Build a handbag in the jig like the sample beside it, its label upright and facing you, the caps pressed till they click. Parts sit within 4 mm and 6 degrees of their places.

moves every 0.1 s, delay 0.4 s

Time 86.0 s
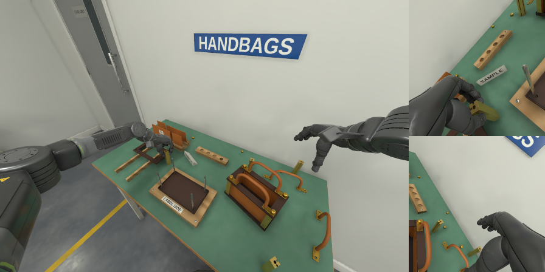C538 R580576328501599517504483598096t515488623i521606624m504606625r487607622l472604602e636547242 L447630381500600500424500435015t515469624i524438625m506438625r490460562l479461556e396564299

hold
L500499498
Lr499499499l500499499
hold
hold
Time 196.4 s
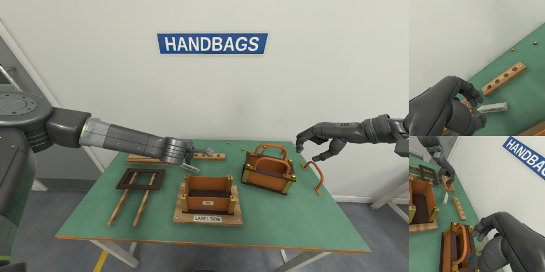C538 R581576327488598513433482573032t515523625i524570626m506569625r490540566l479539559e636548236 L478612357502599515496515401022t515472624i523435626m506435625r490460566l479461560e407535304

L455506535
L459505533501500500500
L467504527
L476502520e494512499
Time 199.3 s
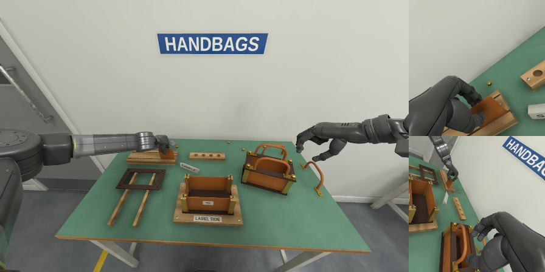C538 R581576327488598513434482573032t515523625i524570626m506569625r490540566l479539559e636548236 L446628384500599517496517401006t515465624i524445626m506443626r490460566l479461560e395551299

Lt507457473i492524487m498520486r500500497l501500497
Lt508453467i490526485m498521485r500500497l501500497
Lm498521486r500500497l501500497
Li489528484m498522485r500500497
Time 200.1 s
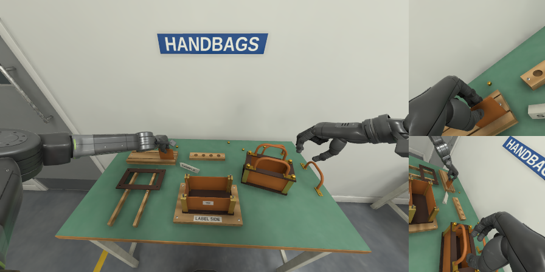C538 R581576327488598513434482573032t515523625i524570626m506569625r490540566l479539559e636548236 L446628384500599517496517401000t515460623i524449626m506448624r490460561l479461556e395551299

L499493500
L499480500e499486498
Re500500499 L500464499r499499499l500499499e497478495
L500449498e496471492
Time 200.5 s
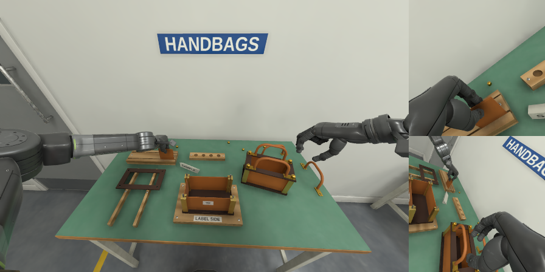C538 R581576327488598513434482573032t515523625i524570626m506569625r490540566l479539559e636548236 L446628384500599517496517401000t515460623i525449626m506449624r491460558l479460553e395551299

L504446495500502500500e495472491
L510447491500504500500i490528483r500498499l500499499e495473490
L518458485500509500500e496478491
L524472480500515500500
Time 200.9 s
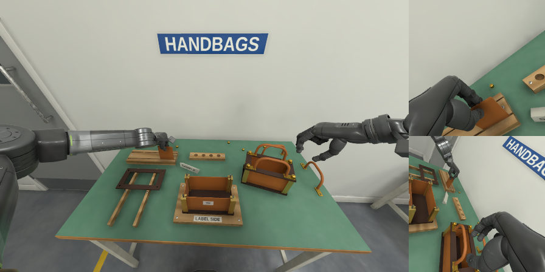C538 R581576327488598513434482573032t515523625i524570626m506569625r490540566l479539559e637548236 L446621384501599517496517401000t515460623i525450626m506449624r490459557l479459552e395547298

L528483476500519500500
L532489474500521499500
L534492472500522499500
L535493472500521499500e501495499
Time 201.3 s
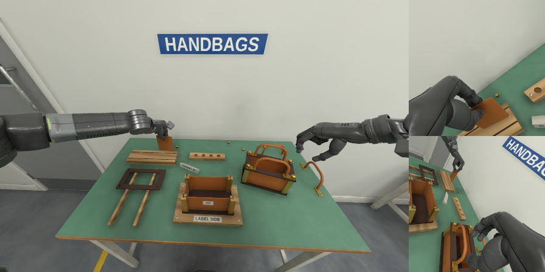C538 R581576327488598513434482573032t515523625i524570626m506569625r490540566l479539559e636548236 L451601380502599517489517402000t514460623i524450626m506449624r490457556l478458551e393536294

L535493471500521500500e503493500
L536493471500521500500e506492502
L536493471500521499500e507493503
L535493472500521499500
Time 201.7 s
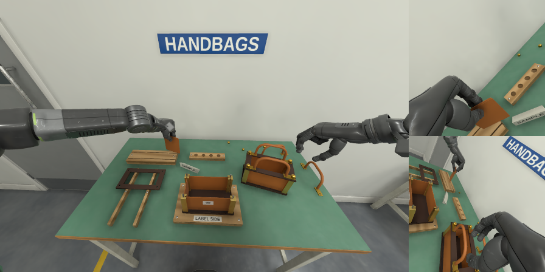C538 R581576327488598513433482573032t515523625i524570626m506569625r490540566l479539559e636548236 L464597371507598516462517409000t514460623i524450626m506449624r490457556l478458551e391534293

L535493472500521499500
L535493472500521500500
L536493471500522499500t510454468i490529483m498521486
L536493472500522500500
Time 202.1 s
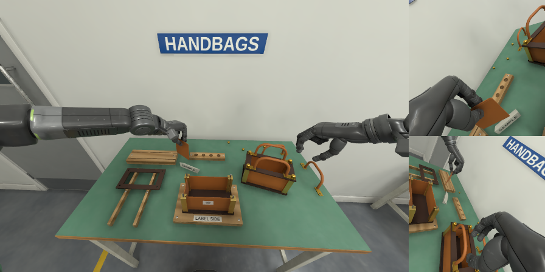C538 R581576327488598513434482573032t515523625i524570626m506569625r490540566l479539559e636548236 L476595361510598514442517421000t514460623i524450626m506449624r490457556l478458551e393532293

L535493472500521499500e514503511
L535493472500521500500e516503512
L534493472500521499500
L535494472500521500500
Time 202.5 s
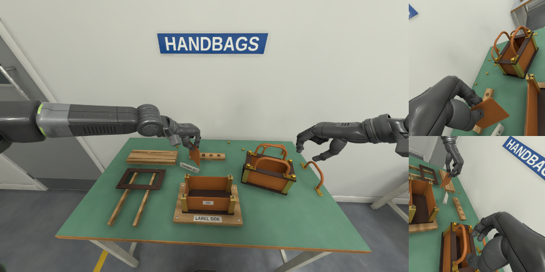C538 R581576327488598513434482573032t515523625i524570626m506569625r490540566l479539559e636548236 L492592349515598510420518443000t515460623i524450626m506448624r490457556l478458551e398531297

L535493472500521499500
L535493473500521499500
L532495475500521499500
L528496478500520499500e524511513
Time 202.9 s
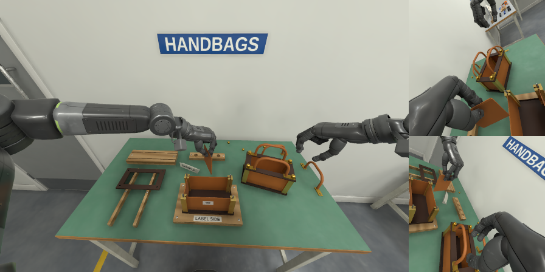C538 R581576327488598513434482573032t515523625i524570626m506569625r490540566l479539559e636548236 L504590340516598507409518464000t515460623i524450626m506448624r490457556l478458551e403533300

L521502482500516500500e520509510
L515510486e514507507
L508514491
hold
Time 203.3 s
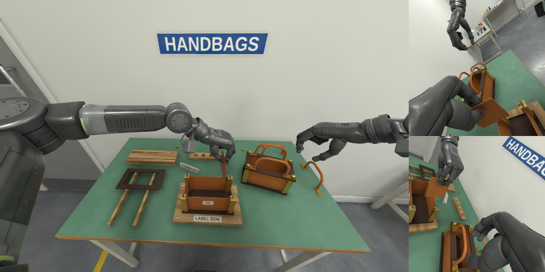C538 R581576327488598513434482573032t515523625i524570626m506569625r490540566l479539559e636548236 L519588329518598501402518494000t515460623i524450626m506448624r490457556l478458551e413539307

L500502499
hold
hold
hold
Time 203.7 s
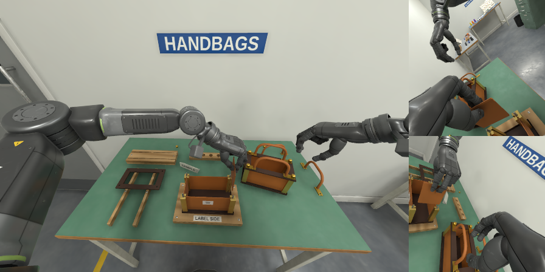C538 R581576327488598513434482573032t515523625i524570626m506569625r490540566l479539559e636548236 L525591324518598499402518504000t515460623i524450626m506448624r490457556l478458551e417541309

hold
L499499499499498500500
L499500499499496501500i490530482m498521487
L500500499498494502500
L500500499498494502500
hold
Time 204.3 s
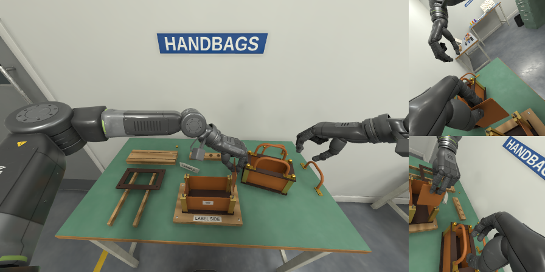C538 R581576327488598513433482573032t515523625i524570626m506569625r490540566l479539559e636548236 L525592324518598499402518504000t515460623i524450626m506448624r490457556l478458551e417541309

L499500499
hold
L499499499500500501500
hold
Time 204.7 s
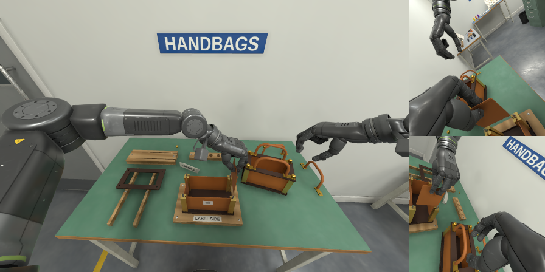C538 R581576327488598513434482573032t515523625i524570626m506569625r490540566l479539559e636548236 L525592324516599498401516496000t515460623i524450626m506448625r490457556l478458551e418538309

L499499499500500500500
L499501499
L499504499
L499506499
L499508499
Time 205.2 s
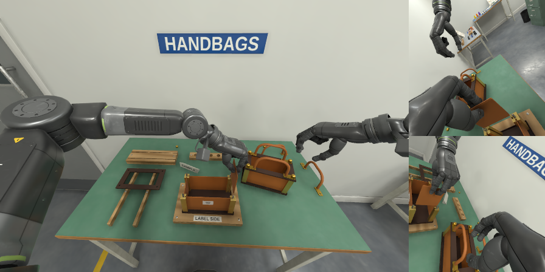C538 R581576327488598513434482573032t515523625i524570626m506569625r490540566l479539559e636548236 L525592324515599498401515496000t515460623i524450626m506448625r490457556l478458551e419538309

L499507499501500500500
L499507499
L499506499
L499506499
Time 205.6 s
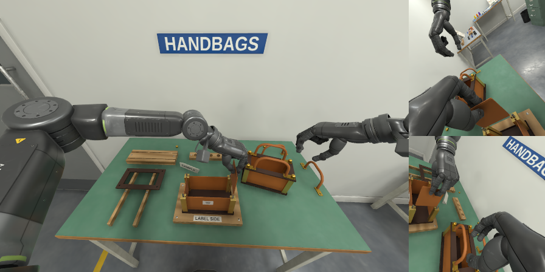C538 R581576327488598513434482573032t515523625i524570626m506569625r490540566l479539559e636548236 L525594324516599498401516496000t515460623i524450626m506448625r490457556l478458551e419539309

L499505499
L499505499
L499504499
hold
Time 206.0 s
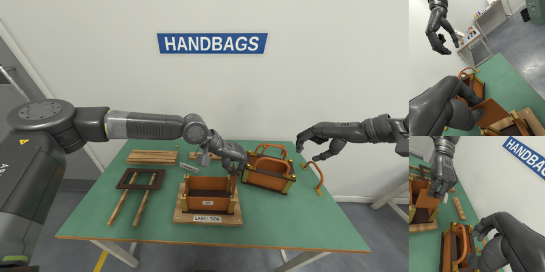C538 R581576327488598513434482573032t515523625i524570626m506569625r490540566l479539559e636548236 L525597324516599498401516496000t515460623i524450626m506448625r490457556l478458551e419540310

hold
hold
L499510500e503500501
L499522500e503506502
